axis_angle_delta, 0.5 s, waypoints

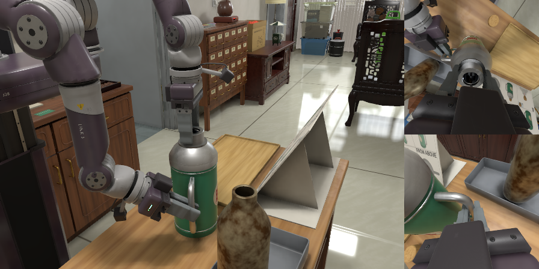R 510 36 113, 62 53 -57, 64 -77 -3, 13. L 460 122 261, 1 0 -100, -30 96 0, 53. Base. Camera 838 -469 565, -46 79 -40, 87 49 -3

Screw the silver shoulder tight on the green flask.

right position: 0.4 0.1 0.0; rotation: -0.92 -0.38 0.06 1.2; gripper: 0.0
left position: 0.0 0.0 0.0; rotation: -0.03 0.13 -0.99 1.5; gripper: 8.3
base: 0.0 0.0 0.0
